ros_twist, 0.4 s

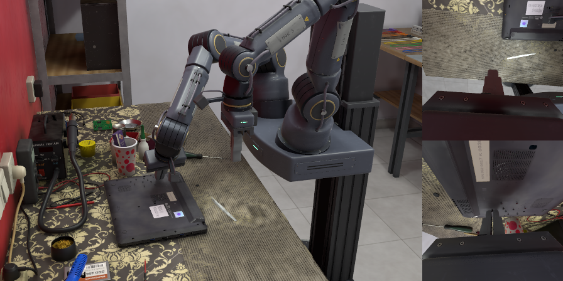R 484 92 47, 9 -57 -82, 99 17 0, 3. L 340 384 233, 0 1 -100, 0 -100 -1, 0. Base. Camera 653 1405 747, -22 -89 -41, -97 24 1

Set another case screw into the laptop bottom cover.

right_twist: {linear: {x: 0.000, y: 0.005, z: -0.024}, angular: {x: 0.00, y: 0.00, z: 0.00}}
right_gripper: {position: 0.000}
left_twist: {linear: {x: 0.000, y: 0.000, z: 0.000}, angular: {x: 0.00, y: 0.00, z: 0.00}}
left_gripper: {position: 0.000}
cmd_vel: {linear: {x: 0.000, y: 0.000}, angular: {z: 0.000}}
